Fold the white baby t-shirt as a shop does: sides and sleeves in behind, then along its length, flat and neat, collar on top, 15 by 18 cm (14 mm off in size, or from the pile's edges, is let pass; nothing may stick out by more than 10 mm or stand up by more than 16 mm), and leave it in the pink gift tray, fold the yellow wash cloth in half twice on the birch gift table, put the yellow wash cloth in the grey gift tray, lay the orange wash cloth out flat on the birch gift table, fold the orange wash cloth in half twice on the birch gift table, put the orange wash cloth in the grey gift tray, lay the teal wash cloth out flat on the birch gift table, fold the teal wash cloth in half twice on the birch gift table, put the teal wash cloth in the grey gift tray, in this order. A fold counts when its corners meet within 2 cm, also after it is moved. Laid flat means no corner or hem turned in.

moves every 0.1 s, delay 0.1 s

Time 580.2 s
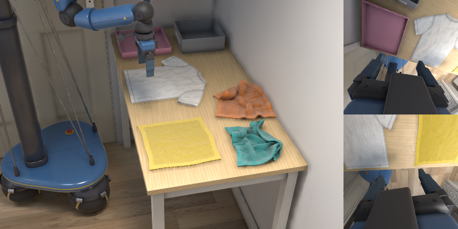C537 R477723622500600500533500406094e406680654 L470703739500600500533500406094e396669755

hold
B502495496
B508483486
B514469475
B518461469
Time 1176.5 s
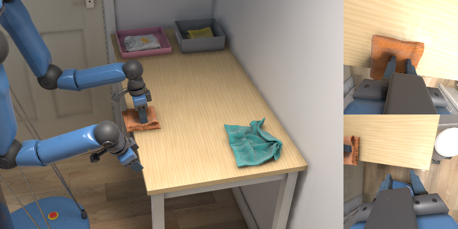C537 R469759529529587540548523415050e375727507 L473769603512599503519500402028e387723610

L494500499
L497498499
L499495500
L500491500
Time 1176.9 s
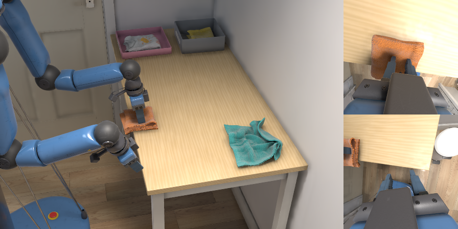C537 R469759529529587540548523415050e375727507 L470769603512599503519500402028e385723610

L500488500
L500487500
L500487500
L500490500
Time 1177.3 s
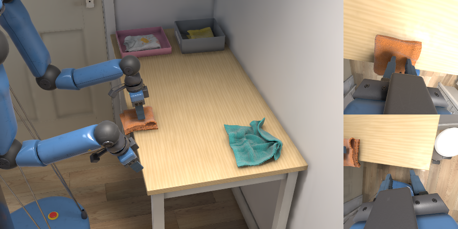C537 R469759529529587540548523415050e375727507 L471764603512599503519500402028e386723610

L500493500
L500496500
hold
hold
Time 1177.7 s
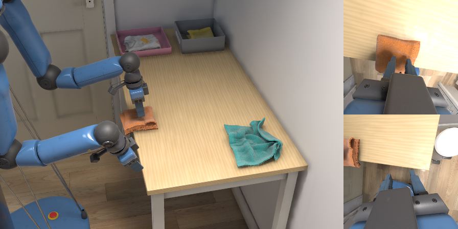C537 R469759529529587540548523415050e375727507 L471761603512599503519500402028e387723610

L496499498501501499540
L492498496503503498540
L487497494505506498540
L484496492506507497540
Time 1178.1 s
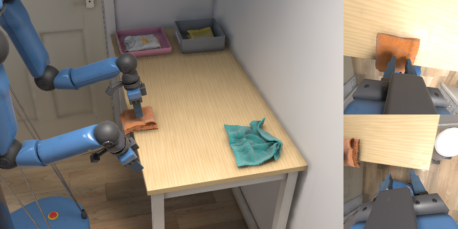C537 R470759529529587540548523415050e375727507 L467760601515599506514504401032e383724609

L482497491508508496540
L481497491509509495527
L481497492509510495500
L482498492509510495500
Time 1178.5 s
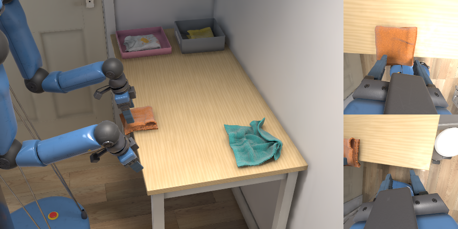C537 R469759529529587540548523415050e375727507 L460759598522596515504514401074e375726609

L483499493509509495500
L484499495509509496500
L486500496508509496500
L487501497508510495500
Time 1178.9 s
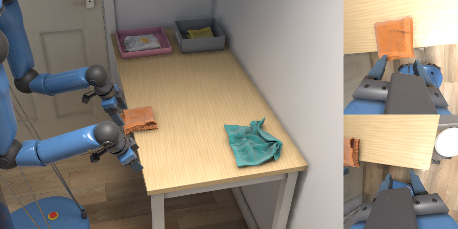C537 R469759529529587540548523415050e375727507 L452759595533591525490530405074e363727611

L486501497509510495500
L486502497509509495500
L487503497509509495500
L487504498509510496500
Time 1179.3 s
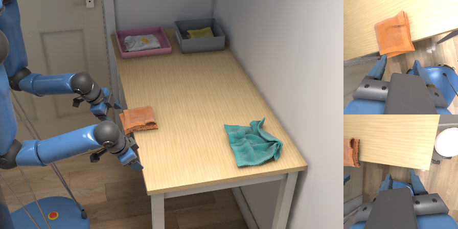C537 R469759529529587540548523415050e375727507 L447759594543585531480542411074e356727615

L488504498509510496500
L489504498508509495500
L490505498508509495500
L492505498509510495500
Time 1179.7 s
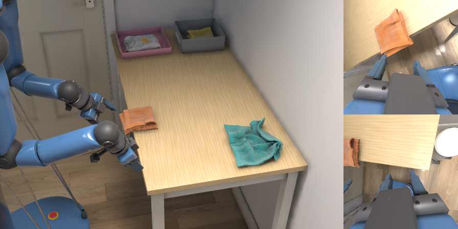C537 R469759529529587540548523415050e375727507 L442761593553577534471555421074e349726621

L494505498509510495500
L495505499509509495500
L498505500509509496500
L500505500508510496500
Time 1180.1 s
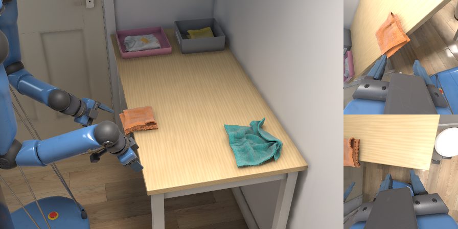C537 R469759529529587540548523415050e375727507 L439764593565567536465569436074e344725628

L500505500508510495500
L501505500509509495500
L502505500509509495500
L502505501509510495500
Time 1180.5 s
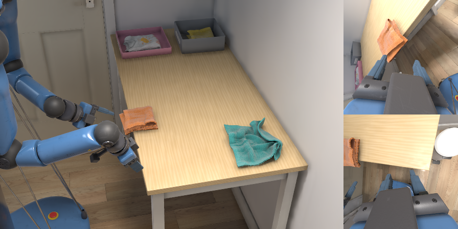C537 R469759529529587540548523415050e375727507 L440766593574558534462578450074e343724631

L502506501509510495500
L503506501509510495500
L505506501509509495500
L506506501508509495500
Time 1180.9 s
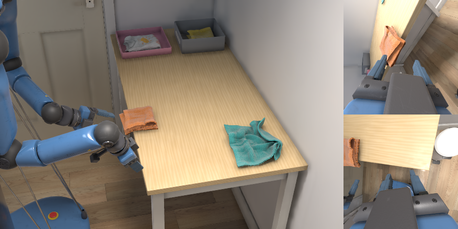C537 R469759529529587540548523415050e375727507 L441769593584546530463587469074e341723634

L507506501508509496500
L508506502509509496500
L508506502508509495500
L507505502507508496500
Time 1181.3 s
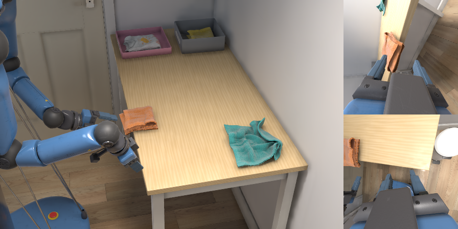C537 R469759529529587540548523415050e375727507 L445772594590537523466593485074e339722633

L506504501506506497500
L505503501504504498500
L503501501502503499500
hold
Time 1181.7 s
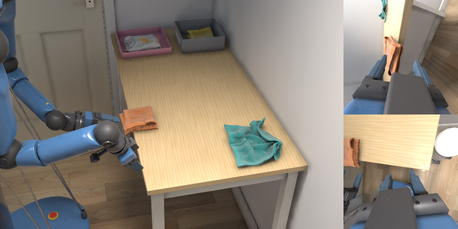C537 R469759529529587540548523415050e375727507 L447773594593533519468594493074e338722632

hold
L500500500
hold
L504500501500500499500
L509499502500500498500
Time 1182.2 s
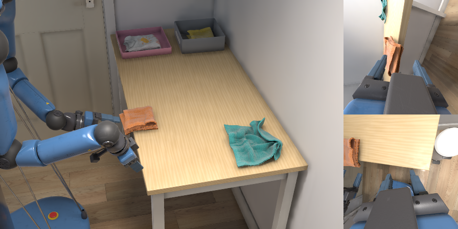C537 R469759529529587540548523415050e375727507 L447773594593532518468595494074e338722632

L515499503500499497500
L520499504501500496500
L522499504501500495500
L521498504501500495500
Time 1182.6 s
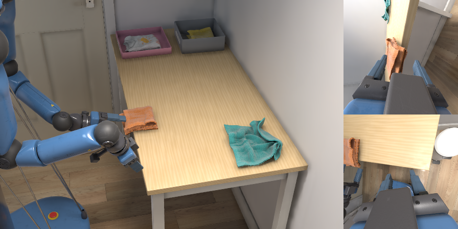C537 R469759529529587540548523415050e375727507 L455773596594527519473596495074e339724628

L517497504502500494500
L511496503502500494500
L505492501501500495500
L501486500
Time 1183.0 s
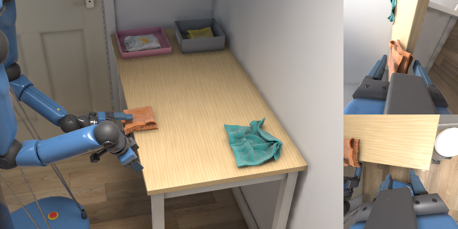C537 R470759529529587540548523415050e375727507 L461771597596519519482598497074e343725623

L500485500499500503500
L502490500498500509500
L504494501497500513500
L505497502497500514500
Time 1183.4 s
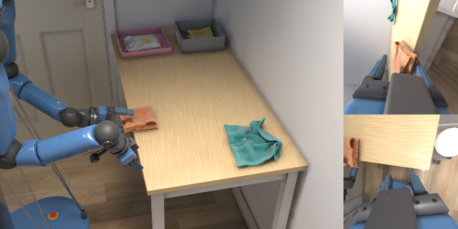C537 R469759529529587540548523415050e375727507 L462766597594529519471596494074e341724623

L505499501497500513500
L505500500498500512500
L504501500498500510500
L503501500498500507500
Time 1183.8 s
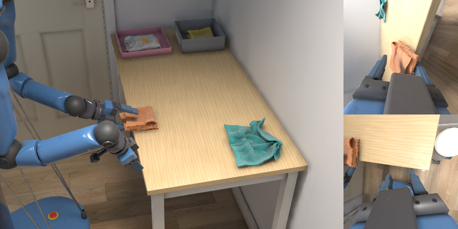C537 R469759529529587540548523415050e375727507 L464766598588545518456589491074e341725622

L501501500499500505500
L500500500
hold
hold
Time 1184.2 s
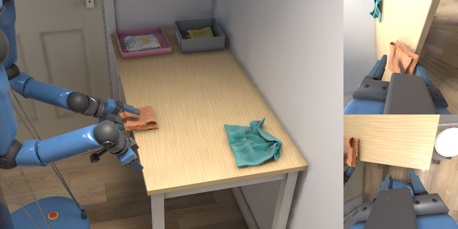C537 R469759529529587540548523415050e375727507 L465766598585550517451587490074e343725620

hold
hold
hold
L499500501
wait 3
L500500500500500500497
hold
L500499500500500500496
hold
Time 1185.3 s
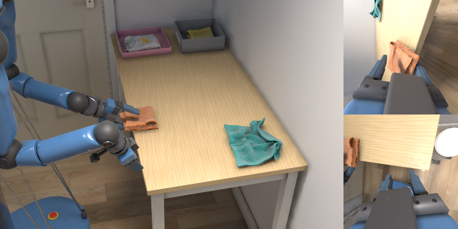C537 R469759529529587540548523415050e375727507 L464766598585550517451587490074e342725620

L500500500500500500497
hold
L500500500500500500497
hold
